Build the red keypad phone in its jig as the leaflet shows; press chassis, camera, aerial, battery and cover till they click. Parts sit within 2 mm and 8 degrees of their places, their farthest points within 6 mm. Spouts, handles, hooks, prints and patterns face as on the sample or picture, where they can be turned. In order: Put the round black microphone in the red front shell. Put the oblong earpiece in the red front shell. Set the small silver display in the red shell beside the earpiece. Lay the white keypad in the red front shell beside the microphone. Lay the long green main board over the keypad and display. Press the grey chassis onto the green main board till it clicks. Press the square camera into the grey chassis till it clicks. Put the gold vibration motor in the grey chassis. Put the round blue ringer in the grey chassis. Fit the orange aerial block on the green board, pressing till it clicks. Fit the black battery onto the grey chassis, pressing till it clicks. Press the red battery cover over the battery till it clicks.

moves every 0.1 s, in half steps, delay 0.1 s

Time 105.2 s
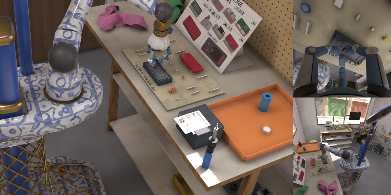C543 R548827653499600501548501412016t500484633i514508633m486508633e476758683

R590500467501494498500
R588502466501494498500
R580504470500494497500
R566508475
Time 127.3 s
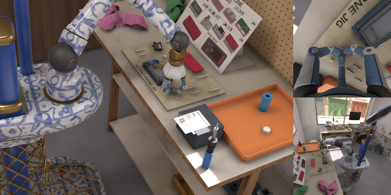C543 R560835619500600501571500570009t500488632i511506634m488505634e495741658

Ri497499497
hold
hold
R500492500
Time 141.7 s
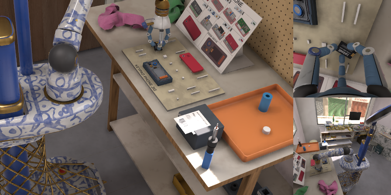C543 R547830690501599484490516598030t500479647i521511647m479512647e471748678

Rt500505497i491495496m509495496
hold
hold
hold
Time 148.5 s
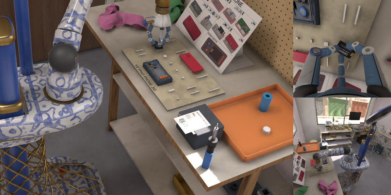C543 R548826688502599484489516598025t500484644i521508647m479508646e470745676

R503484422502482501500
R504494408502478501500
R503498402502476501500
R502498404499476502500
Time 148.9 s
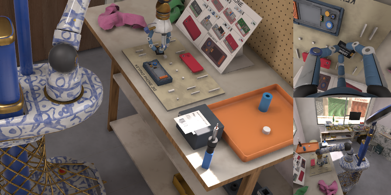C543 R548824670503599486474514596025t500484644i521508647m479508646e469737668

R503498405500478500500
R504498408500478500500
R503500412500480500500
R502500424499482502500
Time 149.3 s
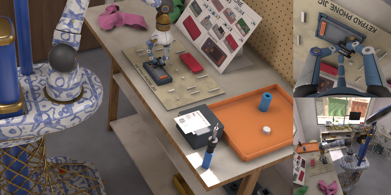C543 R548824651505599487459514590025t500484644i521508647m479508646e470730658

R502498444500486500500
R502498467500490500500
R499500484
R501500496
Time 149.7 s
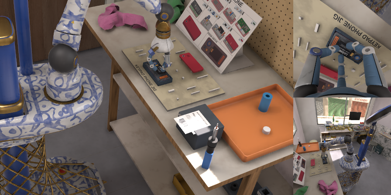C543 R548824642506599488452513587025t500484644i521508647m479508646e472727654

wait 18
R500500500
R500502500
R500506500
R500508500
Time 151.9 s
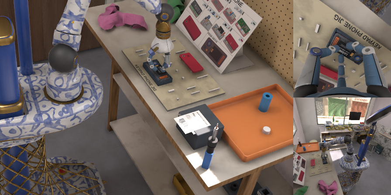C543 R549825642506599488453513587025t500484644i521508647m479508646e472727654

R499508502
R499508502501500498500
R500508500
R500508500
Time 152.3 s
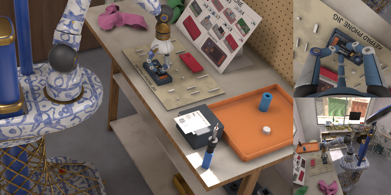C543 R549826643506599488453513587025t500484644i521508647m479508646e472728655

R500506500
hold
hold
hold
hold
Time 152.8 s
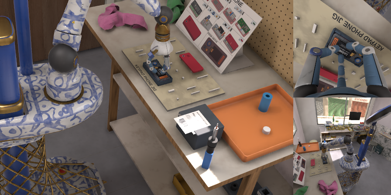C543 R549827643506599488453513587025t500484644i521508647m479508646e472728655

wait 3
Rt500498500i493500497m507500497
Rt500493502i498503499m502503499
Rt500490502i502505500m498505500
Rt500491502i503505500m497505500
R500500500i503504501m497504501
Ri502502500
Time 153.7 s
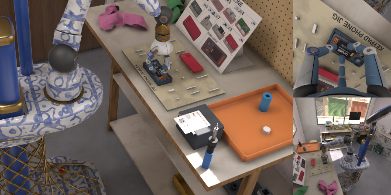C543 R549827643506599488453513587037t500474646i523513646m477513646e472728655

R500498500m499500500
R500494500
R500490500
R501490498
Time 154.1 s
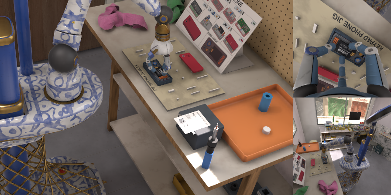C543 R549826643506599488453513587040t500473647i524514646m476514646e472728655

R500494500
hold
hold
hold
Rt500504500i497498500m504498500
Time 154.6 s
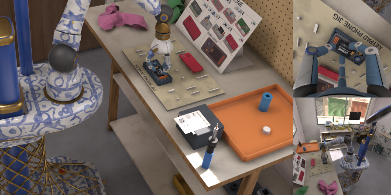C543 R549826643506599488453513587039t500473647i524514646m476514646e472727654

R500498500502500501500t500505500i496498500
R499498502503500502500t500505500i496498500m504498500
R499500502506500505500t500505500i496498500m504498500
R499500502508500503500t500505500i496498500m504498500
R499498502509500504500t500505500i496497500m504498500
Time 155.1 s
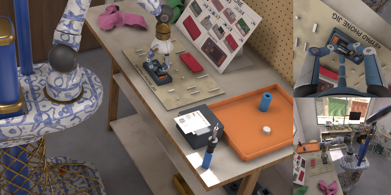C543 R548826643504600491453510587028t500479647i520512646m481511647e473727653

R498500503509500504500t500505500i496497500m504498500
R498500503508500506500t500505500i496497500m504498500
R498500503506500505500t500505500i496498500m504498500
R499500502508500503500t500505500i496498500m504497500
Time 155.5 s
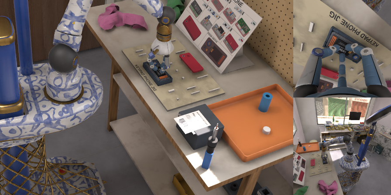C543 R548826644501600497452503588016t500486647i515508647m485509647e475726651

R499500502506500502500t500505500i496498500m504497500
Rt500505500i496498500m504497500
R500504500502500501500t500505500i496497500m505498500
R500508500t500505500i496497500m505498500
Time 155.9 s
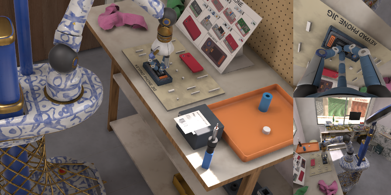C543 R548826644500600501452499588005t500492647i511506647m490505647e476726650

R500508500i495497500m505497500
R500506500i495497500m505497500
Rt500504498i497498498m504497498
Rt500506497i494497496m506496496
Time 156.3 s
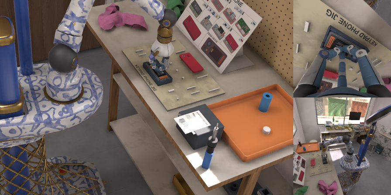C543 R548827644500600501452499588000t500494648i508504648m493504648e476726650

hold
Rm506496497
Rt500509495i490494494m511493493
R498504499t500513493i485491491m516490490
R498508499
R500510500
R500512500
hold
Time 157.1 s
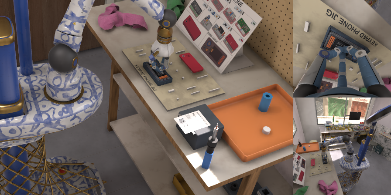C543 R548827644500600501452499588000t500495647i506504647m494504647e476727651

hold
R500514500
R500516500
R500518500
R498518499
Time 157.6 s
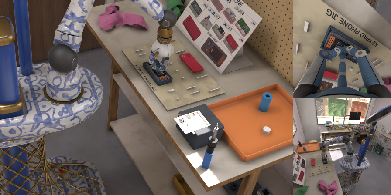C543 R548828644500600501452499588000t500495647i506504647m494504647e477727651

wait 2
R498510499
R498500499
R498492499
R498484499
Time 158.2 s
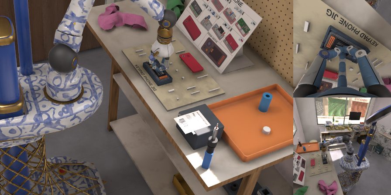C543 R548827644500600501452499588000t500495647i506504647m494504647e476727650

R500486500i486491490
hold
hold
hold
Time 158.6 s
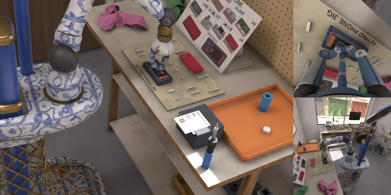C543 R548825644500600501452499588000t500495647i506504647m494504647e475726650

R500492500t500510494i488493492m512492491
R500486500t500499498i498498497m502498496
R500484500t500486499i510505499m490505499
R500486500t500482500i514508500m486508500
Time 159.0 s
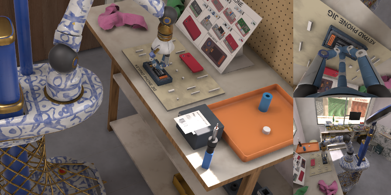C543 R548823644500600501452499588002t500491646i508505645m492505645e475725649

R500492500
Rt500493500
Rt500499500i502501500m497501500
hold
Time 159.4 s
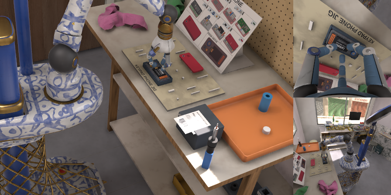C543 R548822644500600501452499588030t500477646i520512646m480512646e474725649

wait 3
R506498505500508500500t500494500i505503500m495503500
R514498511500518500500t500488500i510506500m490506500
R530500520500534500500t500484500i514508500m486508500
R542500527500550500500t500485500i514508500m486508500
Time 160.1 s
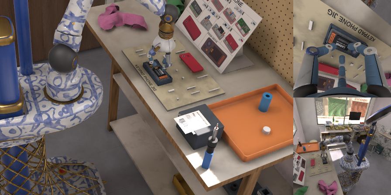C543 R550822646500600501460499592045t500469647i526515646m474515646e476728652

R552500534500562500500t500490500
R559500539500568500500
R562502541500572500500
R562502541501574498500
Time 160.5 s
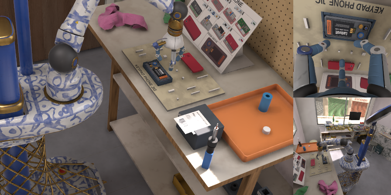C543 R561822653499600500504500600070t500456647i537522646m463521646e485738662

R562500541501574498500
R561500538501572498500
R563502539501572498500
R560504540501572498500
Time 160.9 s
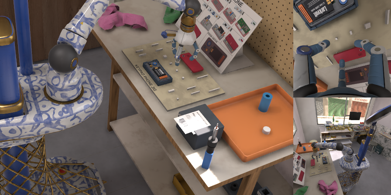C543 R574822661499600500554500584071t500456647i537522646m462522646e495751668

R555506536501566498500
R547508530501556498500
R533510520501538498500
R517512510501520498500
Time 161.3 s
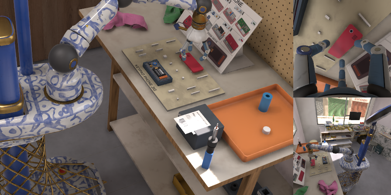C543 R585823668499600500585501552071t500456647i537522646m462522646e505761667

R506508505501508498500
R502502501
hold
hold
